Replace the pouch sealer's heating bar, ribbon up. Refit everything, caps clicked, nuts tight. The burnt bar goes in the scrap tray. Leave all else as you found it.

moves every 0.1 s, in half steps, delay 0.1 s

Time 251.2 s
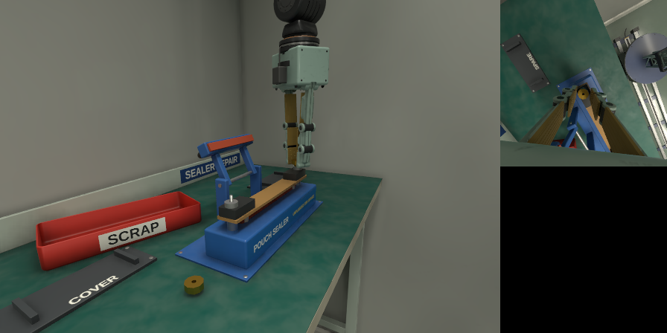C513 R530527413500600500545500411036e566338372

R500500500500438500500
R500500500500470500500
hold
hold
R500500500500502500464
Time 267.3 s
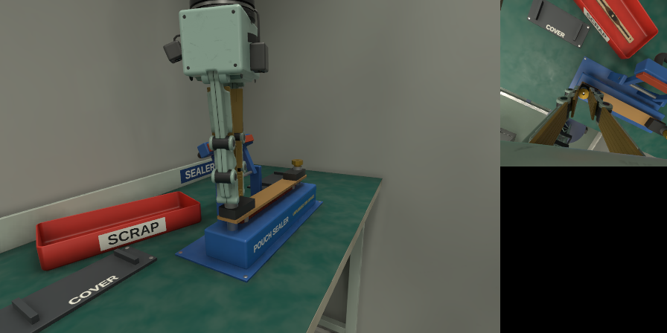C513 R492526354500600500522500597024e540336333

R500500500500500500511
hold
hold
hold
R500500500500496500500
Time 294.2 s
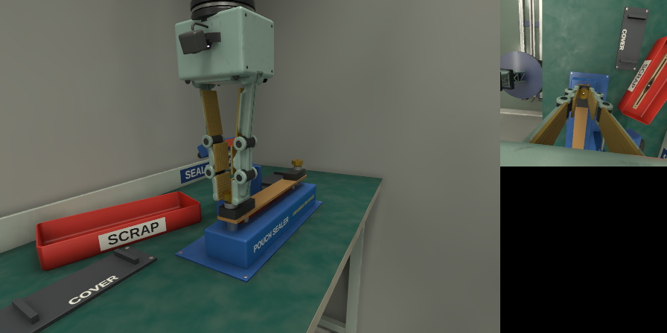C513 R492527354500600500422500563024e540336333

R500500500500584500500
R500500500500584500500
R500500500500582500500
R500500500500582500500
R500500500500570500500
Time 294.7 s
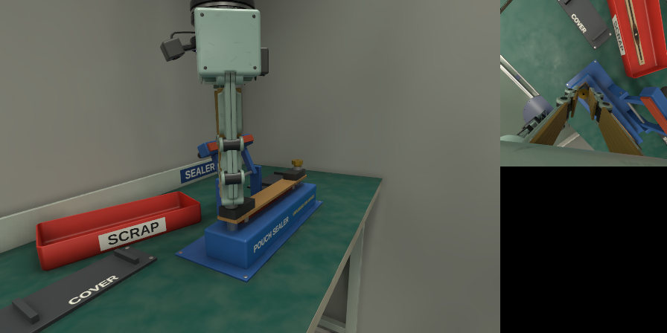C513 R492527354500600500490500599024e540336333

R500500500500540500500
hold
hold
R500500500500500500511
hold
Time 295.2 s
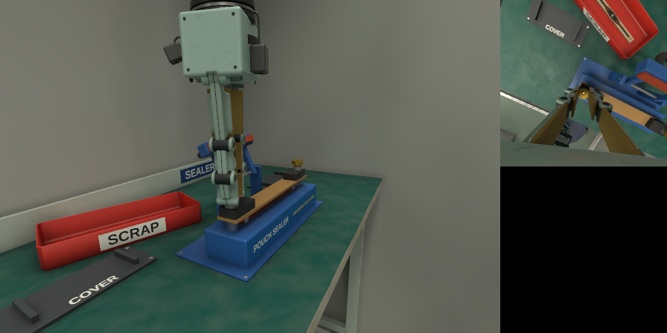C513 R492527354500600500523500597024e540336333

hold
hold
R500500500500496500500
R500500500500472500500
R500500500500440500500
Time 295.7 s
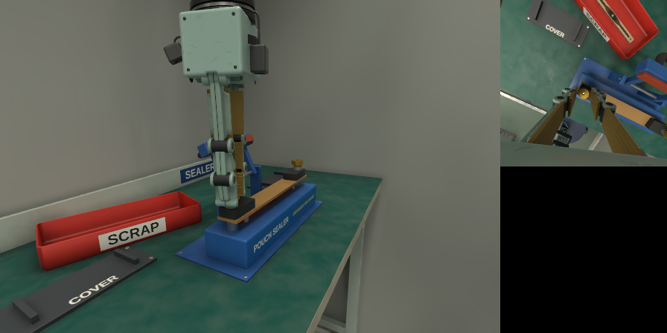C513 R492527354500600500522500598036e540336333

R500500500500422500500
R500500500500418500500
R500500500500418500500
R500500500500418500500
R500500500500418500500
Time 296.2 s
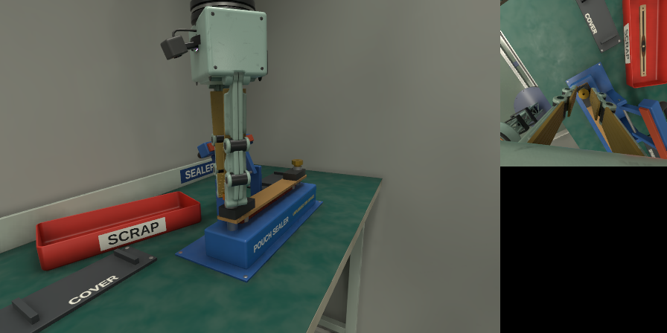C513 R492527354500600500457500590036e540336333

R500500500500420500500
R500500500500420500500
R498500500500418500500
R500500500500418498500
R500500500500420498500
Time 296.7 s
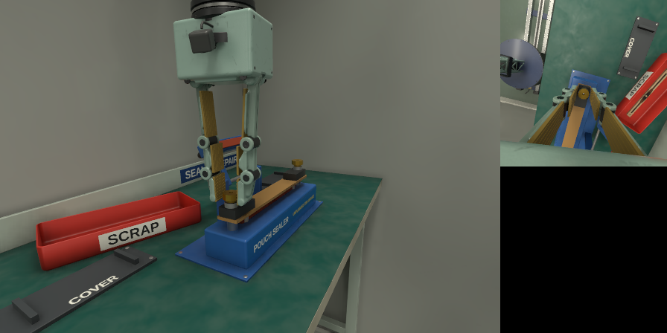C513 R492527354500600500406500535036e540336333

R500500500500418500500
R500500500500418500500
R500500500500418500500
R500500500500420500500
R500500500500420500500
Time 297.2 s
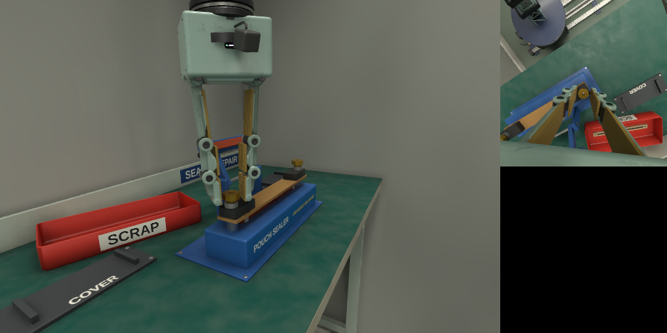C513 R492527354500600500408500460036e539336333

R500500500500418500500
R500500500500418500500
R500500500500418500500
R500500500500420500500
R500500500500420500500
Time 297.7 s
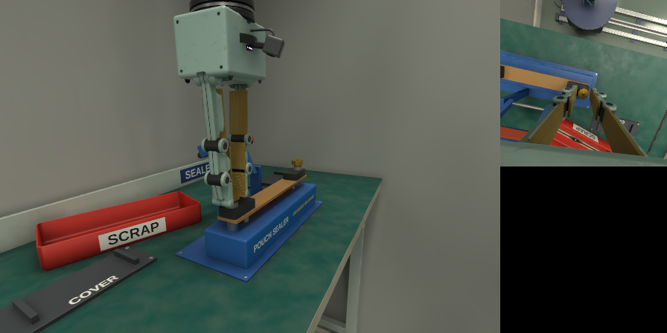C513 R492527354500600500461500408036e540336333

R500500500500418500500
R500500500500418500500
R500500500500418500500
R500500500500418500500
R500500500500420500500
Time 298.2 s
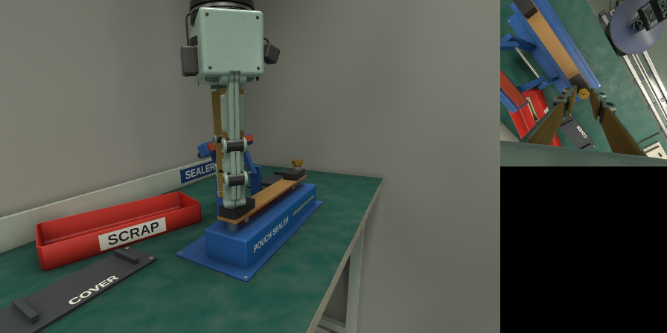C513 R492527354500600500536500407036e540336333

R500500500500420500500
R500500500500418500500
R500500500500418500500
R500500500500418500500
R500500500500418500500
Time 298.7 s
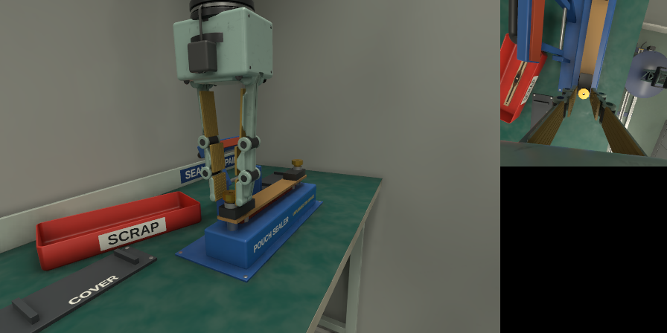C513 R492527354500600500590500457036e539336333

R500500500500420500500
R500500500500420500500
R500500500500418500500
R500500500500420500500
R500500500500446500500
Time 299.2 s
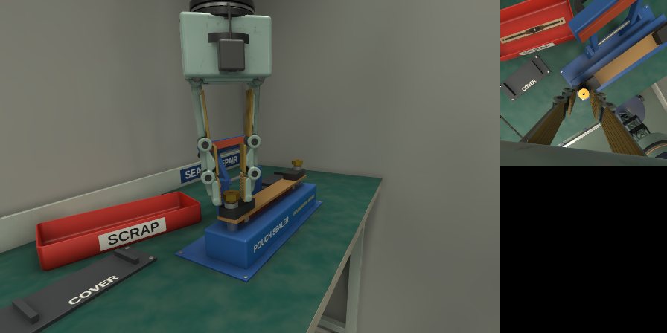C513 R492527354500600500595500531036e540336333

R500500500500478500500
hold
hold
R500500500500502500464
hold
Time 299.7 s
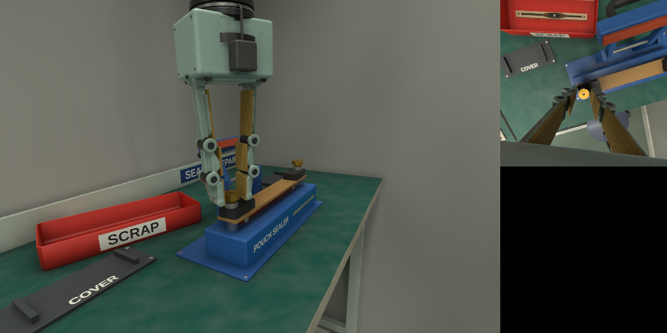C513 R492527354500600500584500554036e539336333

hold
hold
hold
hold
R500500500500512500500
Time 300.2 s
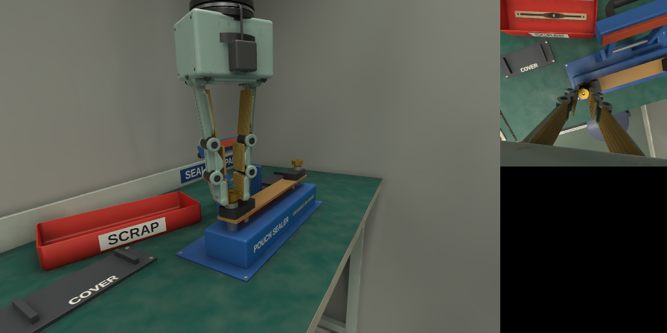C513 R492527354500600500585500553024e539336333

R500498500500544500500
R500498500500570500500
R500500500500580500500
R500500500500580500500
R500500500500582500500
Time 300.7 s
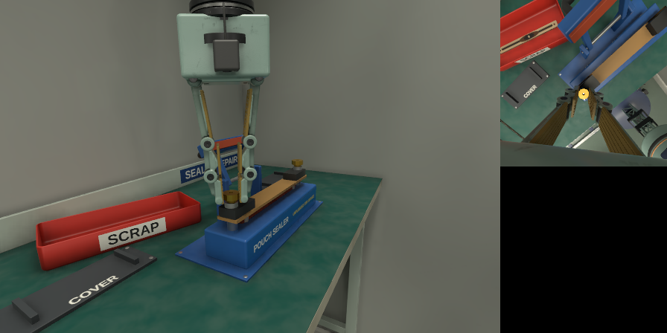C513 R492527354500600500600500504024e539336333

R500498500500582500500
R500498500500580500500
R500500500500580500500
R500500500500582500500
R500500500500582500500
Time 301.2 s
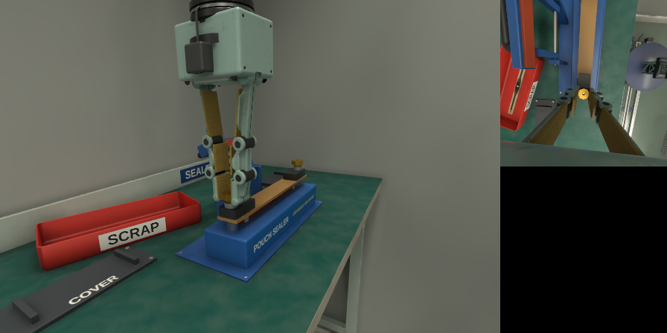C513 R492527354500600500576500434024e539336333

R500498500500580500500
R500498500500580500500
R500500500500582500500
R500500500500582500500
R500498500500580500500
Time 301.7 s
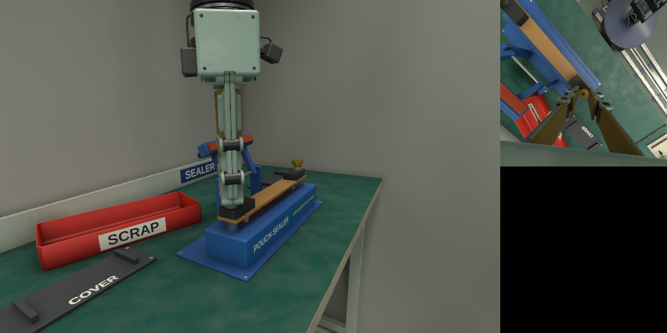C513 R492527354500600500509500400024e539336334

R500498500500580500500
R500498500500580500500
R500498500500582500500
R500498500500582500500
R500498500500580500500
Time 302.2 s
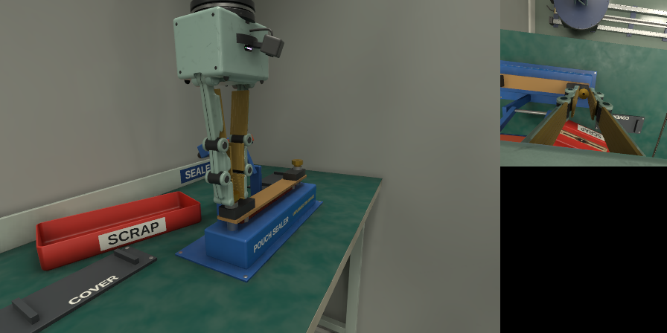C513 R492527354500600500438500421024e540336334

R500498500500580500500
R500498500500582500500
R500498500500582500500
R500498500500580500500
R500498500500580500500
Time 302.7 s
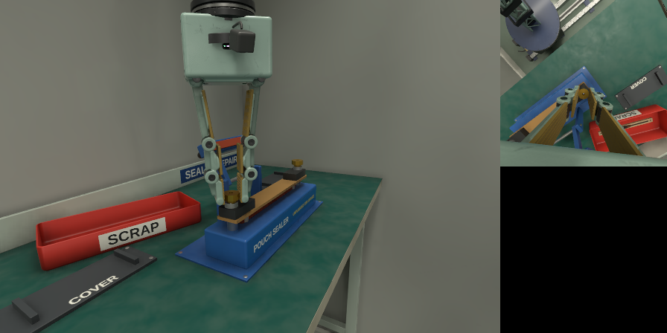C513 R492527354500600500401500485024e540336334

R500498500500582500500
R500498500500582500500
R500498500500580500500
R500498500500580500500
R500498500500582500500
